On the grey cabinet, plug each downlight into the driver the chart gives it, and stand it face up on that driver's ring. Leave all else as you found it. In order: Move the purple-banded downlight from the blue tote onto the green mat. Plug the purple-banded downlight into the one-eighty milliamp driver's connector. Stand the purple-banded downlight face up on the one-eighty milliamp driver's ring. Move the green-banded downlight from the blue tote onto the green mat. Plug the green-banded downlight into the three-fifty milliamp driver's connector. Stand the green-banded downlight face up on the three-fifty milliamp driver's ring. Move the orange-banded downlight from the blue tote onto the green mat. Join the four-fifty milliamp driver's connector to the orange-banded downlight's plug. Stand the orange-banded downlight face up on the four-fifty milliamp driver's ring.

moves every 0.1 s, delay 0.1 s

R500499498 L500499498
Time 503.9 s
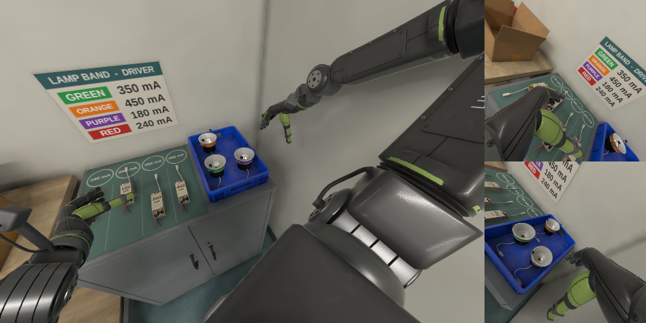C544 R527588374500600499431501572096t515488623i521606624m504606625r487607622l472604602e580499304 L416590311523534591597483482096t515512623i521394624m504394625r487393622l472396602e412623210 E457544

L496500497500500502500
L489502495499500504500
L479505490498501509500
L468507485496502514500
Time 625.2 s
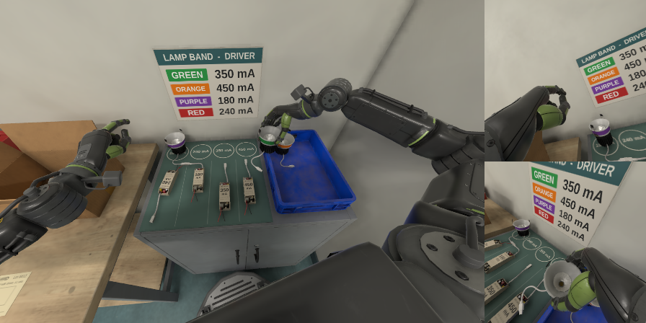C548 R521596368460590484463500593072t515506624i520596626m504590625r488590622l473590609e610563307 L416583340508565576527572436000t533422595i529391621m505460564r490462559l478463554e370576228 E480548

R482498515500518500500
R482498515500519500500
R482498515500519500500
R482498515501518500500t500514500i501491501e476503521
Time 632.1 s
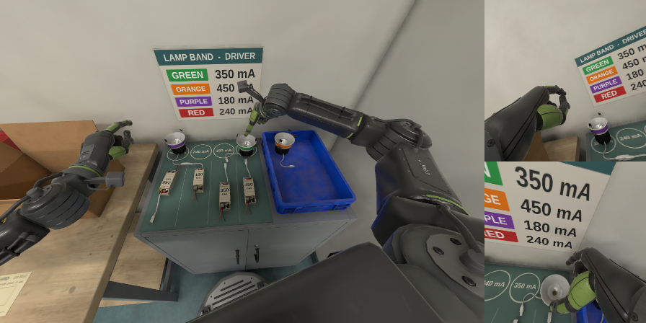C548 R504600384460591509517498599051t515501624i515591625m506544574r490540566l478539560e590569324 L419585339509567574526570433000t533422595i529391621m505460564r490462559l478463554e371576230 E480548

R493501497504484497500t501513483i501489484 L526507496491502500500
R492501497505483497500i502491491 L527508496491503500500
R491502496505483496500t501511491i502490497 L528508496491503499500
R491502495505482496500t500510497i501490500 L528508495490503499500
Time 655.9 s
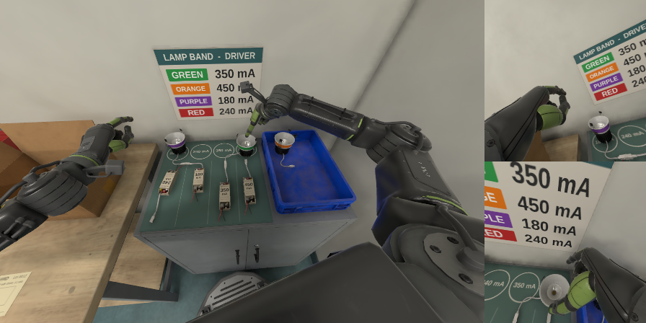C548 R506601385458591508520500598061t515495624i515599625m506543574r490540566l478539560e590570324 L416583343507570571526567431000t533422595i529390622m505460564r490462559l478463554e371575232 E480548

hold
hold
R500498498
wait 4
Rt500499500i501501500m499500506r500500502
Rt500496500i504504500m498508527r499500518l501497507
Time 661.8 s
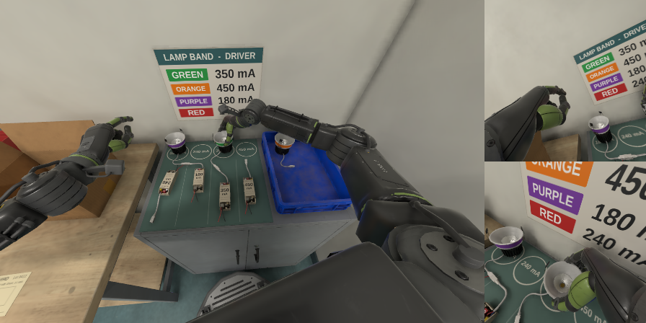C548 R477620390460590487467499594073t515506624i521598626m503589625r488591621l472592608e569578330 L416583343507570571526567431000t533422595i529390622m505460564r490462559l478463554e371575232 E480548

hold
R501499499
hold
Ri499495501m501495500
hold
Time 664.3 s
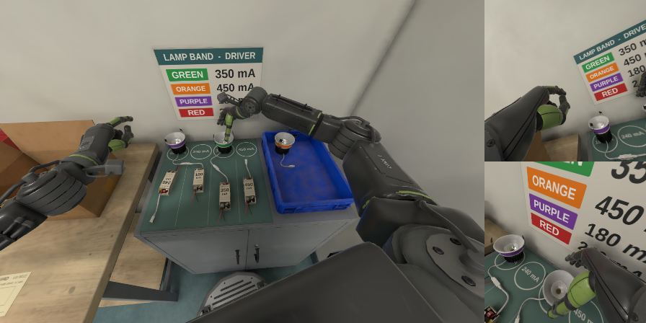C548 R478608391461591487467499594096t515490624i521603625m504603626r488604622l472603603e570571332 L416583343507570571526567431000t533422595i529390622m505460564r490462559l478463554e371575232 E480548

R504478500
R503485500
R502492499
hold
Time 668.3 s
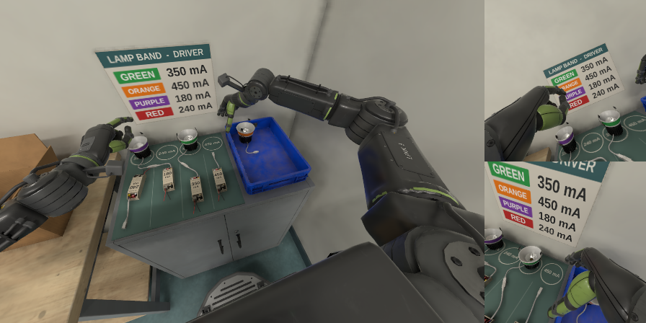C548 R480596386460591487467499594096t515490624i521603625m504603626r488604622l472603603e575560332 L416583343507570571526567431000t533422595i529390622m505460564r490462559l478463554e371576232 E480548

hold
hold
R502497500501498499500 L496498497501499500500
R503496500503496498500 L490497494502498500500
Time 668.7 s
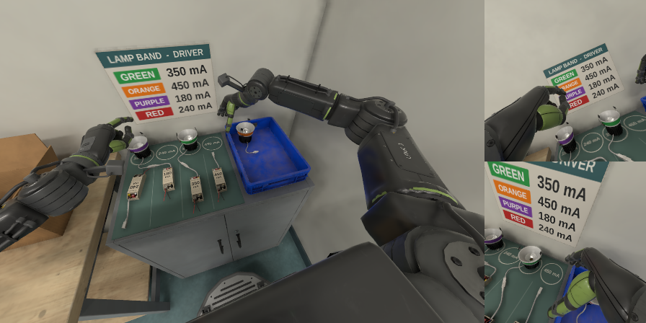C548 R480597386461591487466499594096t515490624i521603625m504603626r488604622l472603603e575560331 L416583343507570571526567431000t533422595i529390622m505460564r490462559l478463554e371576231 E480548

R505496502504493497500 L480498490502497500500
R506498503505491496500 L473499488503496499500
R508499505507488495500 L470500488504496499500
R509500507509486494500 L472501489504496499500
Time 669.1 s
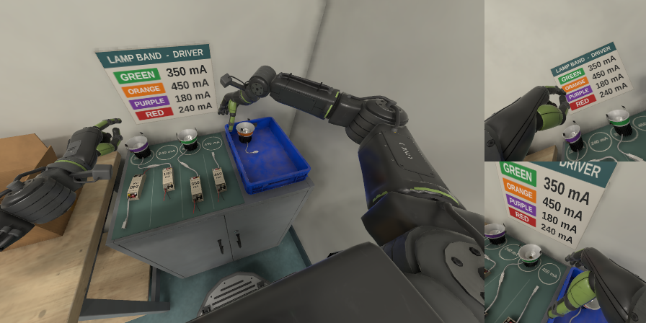C548 R482596388467594489455495589096t515490624i521603625m504603626r488604622l472603603e575559332 L406583339504567574530570435000t533422595i529390622m505460564r490462559l478463554e370574222 E480548

R510500507509485493500 L479500492502497500500
R510499507509485493500 L488499494501498500500
R509499507509485493500 L495499497501499500500
R510499506508485493500
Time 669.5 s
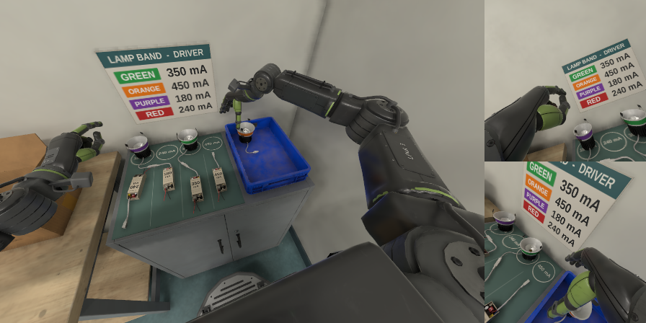C548 R487596392478597496436488576096t515490624i521603625m504603626r488604622l472603603e575560332 L398583336502565576533572438000t533422595i529390622m505460564r490462559l478463554e369573216 E480548

R510499506508486493500
R510499506509486493500
R509499506509485493500
R510498506509485493500
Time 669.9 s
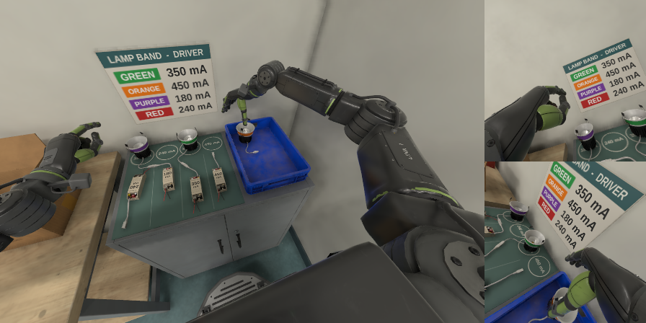C548 R491596395488599505420487558096t515490624i521603625m504603626r488604622l472603603e574560332 L398583336502565576533572439000t533422595i529390622m505460564r490462559l478463554e369573216 E480548

R510499506509485493500
R510500506509485493500
R510501506508485493500
R510501506508485493500e496497501
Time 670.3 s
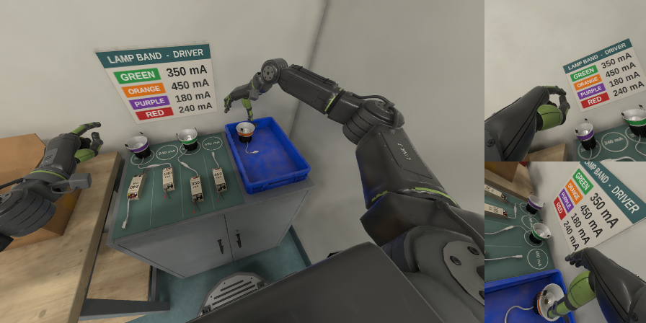C548 R495596399496599516407490537096t515490624i521603625m504603626r488604622l472603603e573560332 L398583336502565576533572438000t533422595i529390622m505460564r490462559l478463554e369573216 E480548

R510503506509485493500
R510503506509486494500
R509505504507487494500
R508503504506489495500
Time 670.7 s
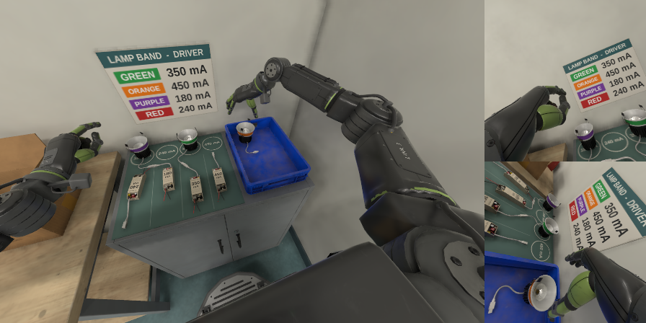C548 R499598403500596528401496515096t515490624i521603625m504603626r488604622l472603603e573560332 L398583336502565576533572438000t533422595i529390622m505460564r490462559l478463554e369573216 E480548

R506502503505492496500
R504501501503496498500
R502500499502498499500
hold
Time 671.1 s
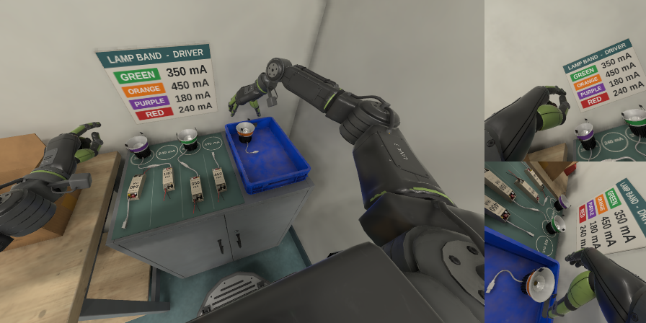C548 R501599404501594534400500504096t515490624i521603625m504603626r488604622l472603603e572561332 L398583336502565576533572438000t533422595i529390622m505460564r490462559l478463554e369573216 E480548

R501499499
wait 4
L501499499
R501500498 L501500499
hold
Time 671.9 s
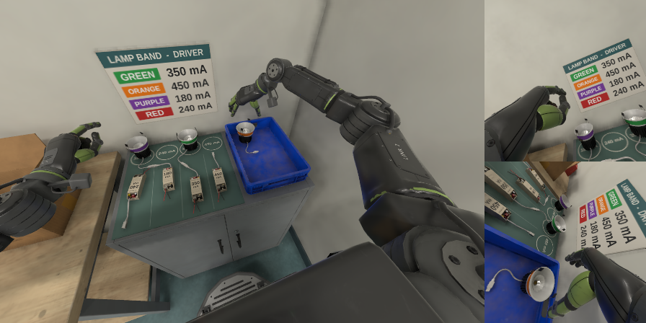C548 R501600404501594534400500504096t515490624i521603625m504603626r488604622l472603603e573561332 L398584336501565576533572438000t533422595i529390622m505460564r490462559l478463554e369573216 E480548

hold
hold
R501504500m500501500
R501511500
R501520501
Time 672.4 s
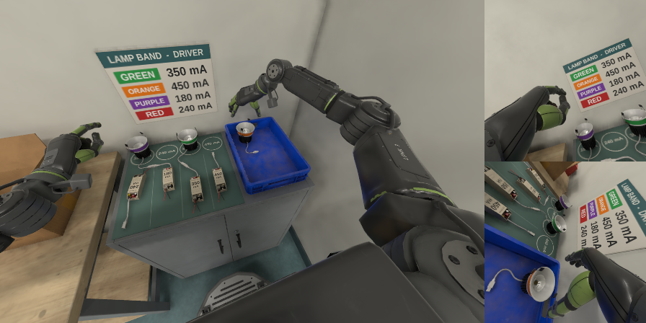C548 R501601404501594534400500504096t515490624i521603625m504604626r488604622l472603603e573562332 L398584336502565576533572438000t533422595i529390622m505460564r490462559l478463554e369573216 E480548

R501526502
R502529501
R502527501500500500500
R501523500
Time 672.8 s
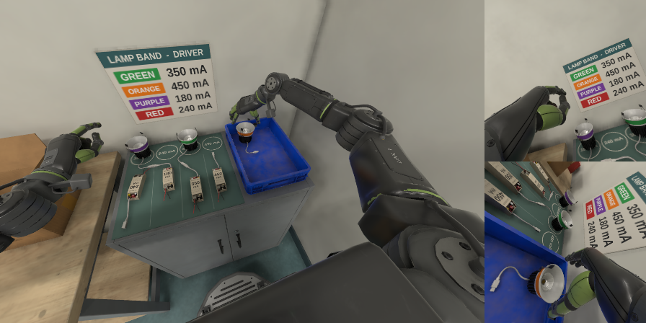C548 R502613405501594534400500504096t515490624i521603625m504604626r488604622l472603603e572568332 L398584336502565576533572438000t533422595i529390622m505460564r490462559l478463554e369573216 E480548

R500519499
R501513499500500500500
R501508499
hold
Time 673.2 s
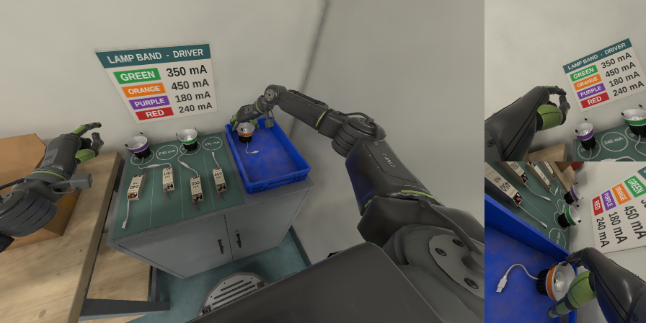C548 R502621405501594534400500504096t515490624i521603625m504604626r488604622l472603603e571571332 L398584336502565576533572438000t533422595i529390622m505460564r490462559l478463554e369573216 E480548

hold
Rt500508501i500496501m500495500r500494500l500496502
Rt500514501i500489501m500489500r500488500l500491504
Rt500513500i500489500m500489500r500488500l500492504
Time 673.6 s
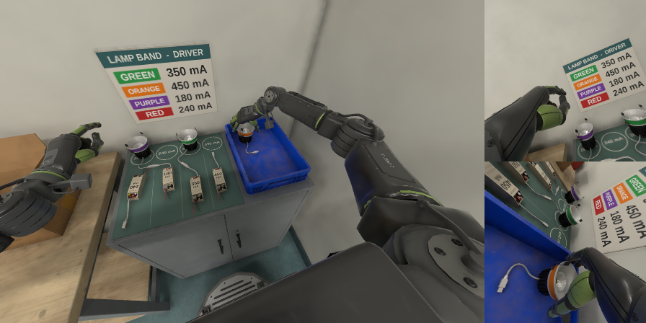C548 R502621405501594534400500504091t515495624i521601626m504601626r488600622l472600604e571571332 L398584336502565576533572438000t533422595i529390622m505460564r490462559l478463554e369573216 E480548

Rt500510500i500491499m500489500r500488500l500494503
Rt500504500i500492499m500501500r500495500l500490503
Rt499505500i500502500m501500500r500499500l500496501
Rt499513500i500500501m500499500r500499500
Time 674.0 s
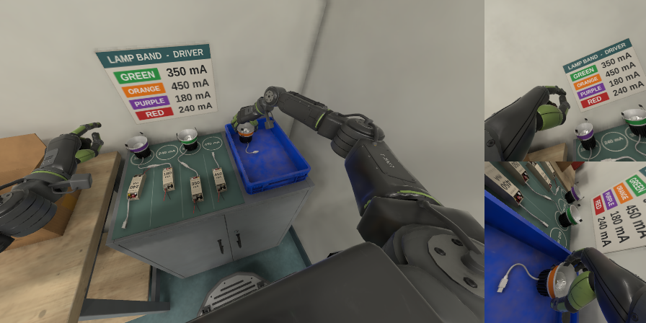C548 R502621405501594534400500504072t516503624i521588625m504594626r488590622l472589609e571571331 L398584336502565576533572438000t533422595i529390622m505460564r490462559l478463554e369573216 E480548

Rt500519500i500497501m500495500
Rt500518499i500494500r500497500
Ri500494500m500492499r500496500
hold
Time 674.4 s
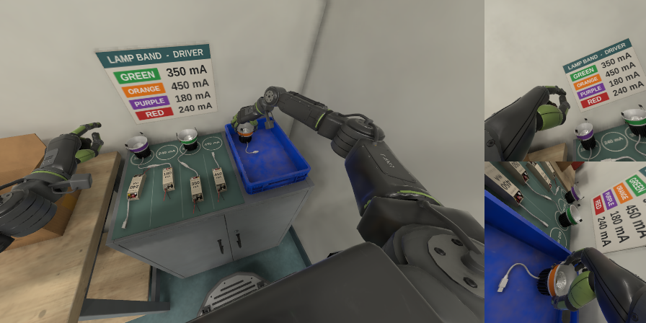C548 R502621405501594534400500504069t516508625i521589626m504594625r487591621l472590608e571571331 L398584336502565576533572438000t533422595i529390622m505460564r490462559l478463554e369573216 E480548

Rr501495500
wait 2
R500493499e498494502
R500487499
R500477499
R499468498500501500500
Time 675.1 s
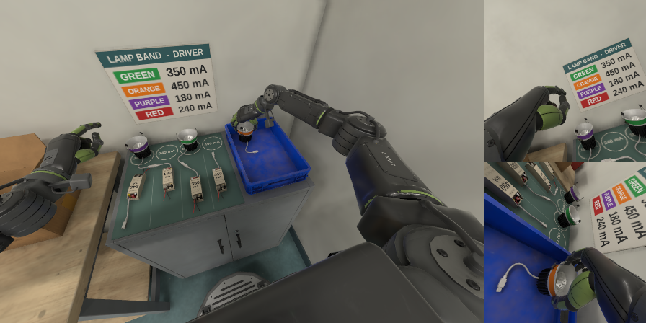C548 R502618405502594534400500504069t516508625i521589626m504594625r487591621l472590608e571568332 L398584336502565576533572438000t533422595i529390622m505460564r490462559l478463554e369573216 E480548

R499459498
R499456498500501500500
R497456498500502500500
R494460497500503500500e493479503
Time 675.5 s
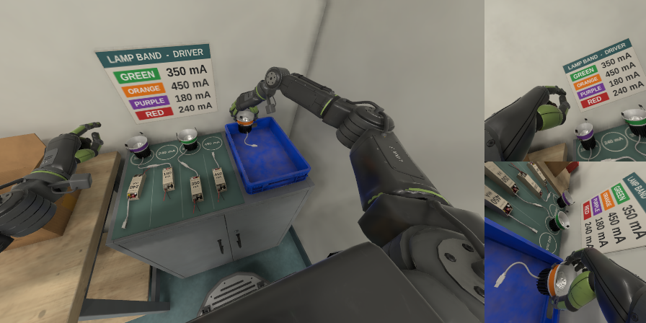C548 R501601405502594534400500506069t516508625i521589626m504594625r487591621l472590608e571561333 L398584336501565576533572439000t533422595i529390622m505460564r490462559l478463554e369573216 E480548

R488467497500506500500t498516499m501493500
R483476496500510500500
R476486495500514500500
R471492494501516501500
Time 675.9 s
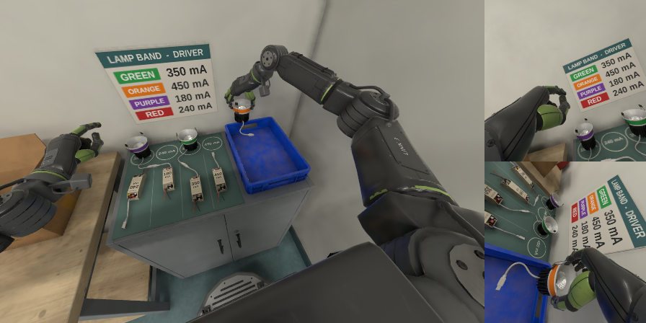C548 R495589404506594533402501517069t516508624i521589626m504595625r487591621l472590608e567554334 L398584336501565576533572438000t533422595i529390622m505460564r490462559l478463554e369573216 E480548

R469495494501517501500
R468497494500518500500
R468497494500519500500
R468497494501519501500e467489502
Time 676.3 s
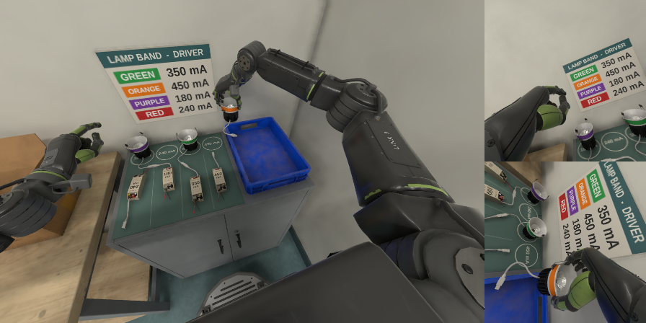C548 R482588402515594530409501542069t516508624i521589626m504595625r487591621l472590608e556551335 L398584336501565576533572438000t533422595i529390622m505460564r490462559l478463554e369573216 E480548

R468497494501518501500e464488500
R469497494501518500500
R472501494500517500500
R475506495500515501500
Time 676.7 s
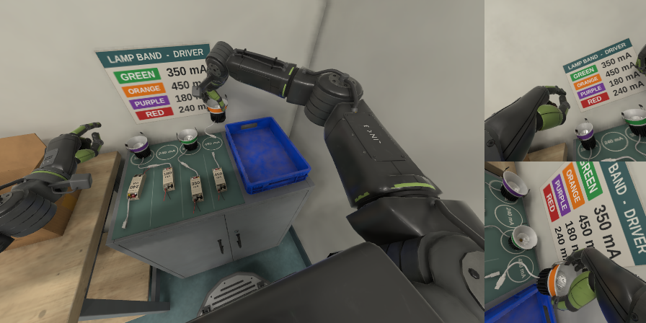C548 R468588400523594526424500565069t516508624i521589626m504595625r487591621l472590608e540547334 L398584336502565576533572438000t533422595i529390622m505460564r490462559l478463554e370573216 E480548

R482515496500511500500
R488523497501508500500
R495530498
R499536499500502500500
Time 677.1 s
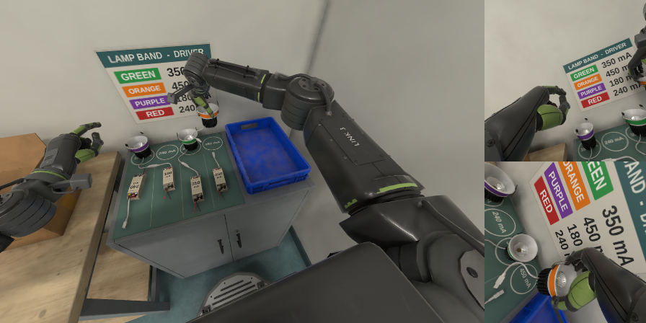C548 R461596398526594522436500576069t516508624i521589626m504595625r487591621l472590608e532551333 L398584336502565576533572439000t533422595i529390622m505460564r490462559l478463554e370573216 E480548

R500538499
R499536499
R500531499e494515498
R500526498501501501500e494512498
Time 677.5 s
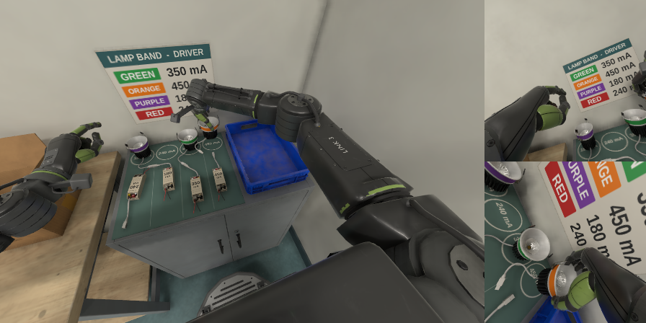C548 R460614398527594521437501577069t516508624i521589626m504595625r487591621l472590608e530559333 L398584336502565576533572438000t533422595i529390622m505460564r490462559l478463554e370573216 E480548

R501518498
R501513498500500500500
R502506499
R501503499
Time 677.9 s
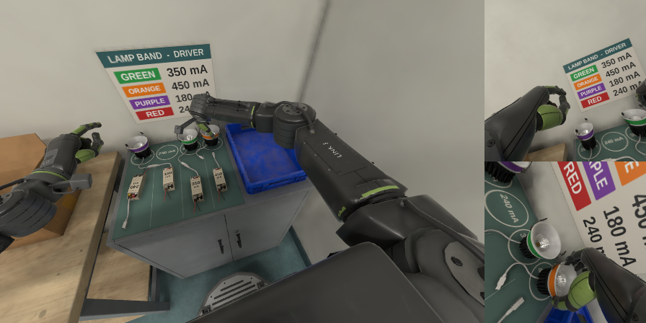C548 R459621398527594521437500578069t516508624i521589626m504595625r487591621l472590608e529563333 L398584336502565576533572438000t533422595i529390622m505460564r490462559l478463554e370573216 E480548

hold
hold
hold
hold
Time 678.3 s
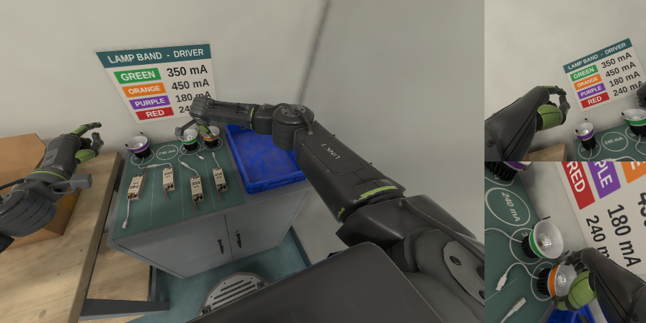C548 R459622398527594521437500578069t516508624i521589626m504595625r487591621l472590608e529563333 L398584336502565576533572438000t533422595i529390622m505460564r490462559l478463554e370573216 E480548

hold
R503497499
hold
hold
hold
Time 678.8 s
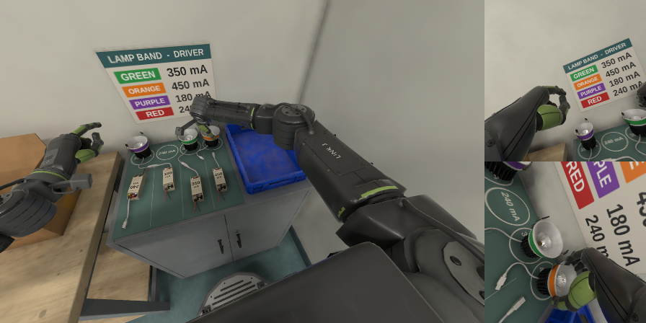C548 R460621398527594521437500578069t516508624i521589626m504595625r487591621l472590608e529563333 L398584336502565576533572438000t533422595i529390622m505460564r490462559l478463554e370573216 E480548

R500500498
R499502498500499500500
R499503498
R500502498500499501500t499512499i499496500m500494500r501496500l500499501
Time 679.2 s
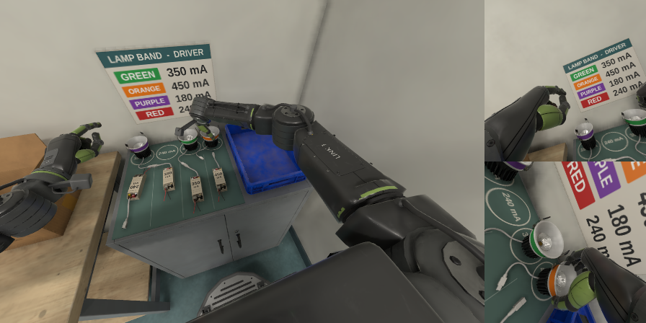C548 R459622398527594521436500577069t516508624i521589626m504595625r487591621l472590608e529564332 L398584336502565576533572438000t533422595i529390622m505460564r490462559l478463554e370573216 E480548

R500501498t500504500i500499500m500498500r500499500l500500501
Rt500499500i500501500m500501500r500501500l500501500
Rt500497500i500504500m500504500r500503500l500503499
R502499499t500495500i500505500m500505500r500505500l500506498
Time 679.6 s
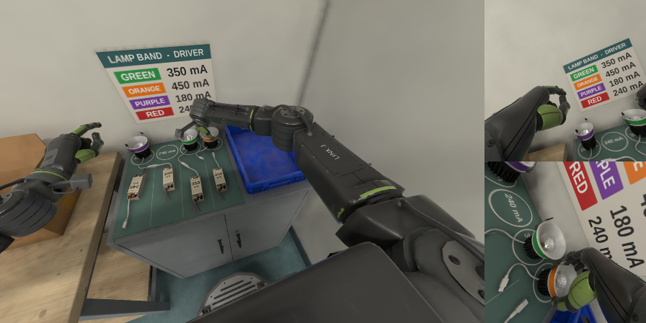C548 R459623398526594522436500577073t516505624i521590626m504596625r487593621l472591609e529564333 L398584336502565576533572439000t533422595i529390622m505460564r490462559l478463554e370573216 E480548

Rt500486500i500510500m500511500r500510500l500512494
Rt499486499m500507500
Rm500502500r500507500l500507496
Ri500503499r500503500
